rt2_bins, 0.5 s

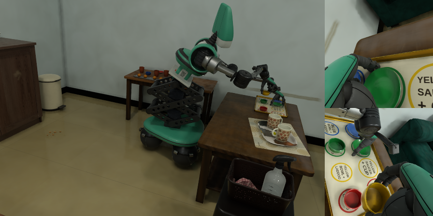R 657 56 630, 0 0 -100, 85 53 0, 52, tips 16 14 124, 24 80 126, 7 81 126, -10 42 58, -22 41 52. L 819 248 481, 0 1 -100, -93 -37 -1, 96, tips 15 11 123, 24 -103 125, 6 -107 125, -10 -41 62, -22 -39 56. Base. Camera 194 -1912 1183, -16 91 -38, 98 20 8

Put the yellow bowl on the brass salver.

0 128 128 128 128 128 128 158 128 128 128 128 128 128 128 128 128 128 128 128 128 128 128 126 129 157 128 128 127 1 128 127 128 128 128 128 128 130 128 128 128 131 129 128 130 128 128 128
